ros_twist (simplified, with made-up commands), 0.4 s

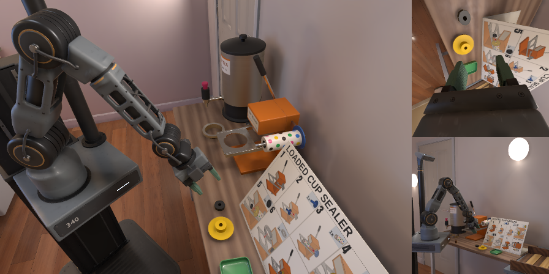R 404 284 986, 39 32 -86, 34 82 46, 58. Base. Camera 783 -74 1585, -55 54 -63, 73 68 -6

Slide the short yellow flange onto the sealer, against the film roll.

twist: {linear: {x: 0.103, y: -0.020, z: -0.086}, angular: {x: -0.47, y: 0.53, z: -0.09}}
gripper: {position: 0.058}
cmd_vel: {linear: {x: 0.000, y: 0.000}, angular: {z: 0.000}}
